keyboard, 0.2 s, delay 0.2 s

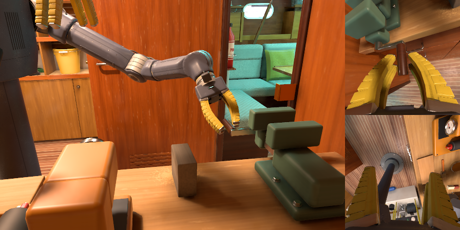R -225 12 593, 0 100 0, -26 0 -97, 110. L 159 298 680, 32 66 -68, -93 34 -11, 28. Camera 1248, -1 35 94, 100 2 0

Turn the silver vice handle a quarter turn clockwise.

L> a4 r5 w5 z53
